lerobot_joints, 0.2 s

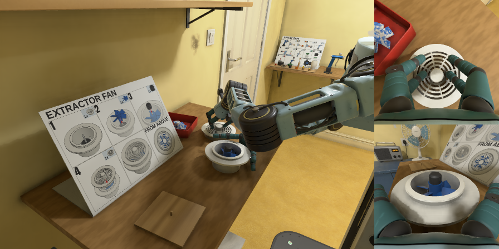R joints 8 0 -51 88 -114 18 -151, 405 223 44, 38 92 -12, 92 -39 1, 112, tips 18 -95 112, 19 95 113, -19 95 113, -19 -95 113. L joints 62 37 -77 102 -126 58 -66, 538 42 52, 42 -38 -83, -67 -74 0, 41, tips 19 29 131, 19 -29 131, -19 -29 131, -19 28 131. Torso joints 724. Base. Camera 162 936 520, 45 -77 -45, -85 -52 2
{"right_j1.pos": 8.0, "right_j2.pos": 0.3, "right_j3.pos": -51.4, "right_j4.pos": 87.9, "right_j5.pos": -113.7, "right_j6.pos": 18.3, "right_j7.pos": -150.8, "right_grip.pos": 100, "right_thumb_x.pos": 18.4, "right_thumb_y.pos": -94.7, "right_thumb_z.pos": 112.4, "right_index_x.pos": 18.6, "right_index_y.pos": 94.6, "right_index_z.pos": 112.7, "right_middle_x.pos": -18.6, "right_middle_y.pos": 94.5, "right_middle_z.pos": 112.6, "right_ring_x.pos": -18.6, "right_ring_y.pos": -94.6, "right_ring_z.pos": 112.6, "left_j1.pos": 61.6, "left_j2.pos": 37.5, "left_j3.pos": -76.8, "left_j4.pos": 102.3, "left_j5.pos": -125.9, "left_j6.pos": 58.2, "left_j7.pos": -66.2, "left_grip.pos": 37, "left_thumb_x.pos": 18.7, "left_thumb_y.pos": 28.7, "left_thumb_z.pos": 131.2, "left_index_x.pos": 18.6, "left_index_y.pos": -28.5, "left_index_z.pos": 131.2, "left_middle_x.pos": -18.6, "left_middle_y.pos": -28.5, "left_middle_z.pos": 131.0, "left_ring_x.pos": -18.6, "left_ring_y.pos": 28.2, "left_ring_z.pos": 130.7, "t1.pos": 724.3, "forward.pos": 0.0, "left.pos": 0.0, "turn_left.pos": 0.0}

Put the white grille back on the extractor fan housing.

{"right_j1.pos": 8.0, "right_j2.pos": 0.4, "right_j3.pos": -51.4, "right_j4.pos": 87.9, "right_j5.pos": -113.7, "right_j6.pos": 18.3, "right_j7.pos": -150.8, "right_grip.pos": 100, "right_thumb_x.pos": 18.6, "right_thumb_y.pos": -94.6, "right_thumb_z.pos": 111.9, "right_index_x.pos": 18.6, "right_index_y.pos": 94.4, "right_index_z.pos": 112.9, "right_middle_x.pos": -18.6, "right_middle_y.pos": 95.6, "right_middle_z.pos": 112.0, "right_ring_x.pos": -18.6, "right_ring_y.pos": -94.5, "right_ring_z.pos": 112.7, "left_j1.pos": 61.6, "left_j2.pos": 37.5, "left_j3.pos": -76.8, "left_j4.pos": 102.3, "left_j5.pos": -125.9, "left_j6.pos": 58.3, "left_j7.pos": -66.2, "left_grip.pos": 28, "left_thumb_x.pos": 18.7, "left_thumb_y.pos": 23.7, "left_thumb_z.pos": 131.2, "left_index_x.pos": 18.6, "left_index_y.pos": -23.5, "left_index_z.pos": 131.2, "left_middle_x.pos": -18.6, "left_middle_y.pos": -8.5, "left_middle_z.pos": 126.0, "left_ring_x.pos": -18.6, "left_ring_y.pos": 8.2, "left_ring_z.pos": 125.7, "t1.pos": 724.3, "forward.pos": -0.1, "left.pos": 0.1, "turn_left.pos": 0.0}
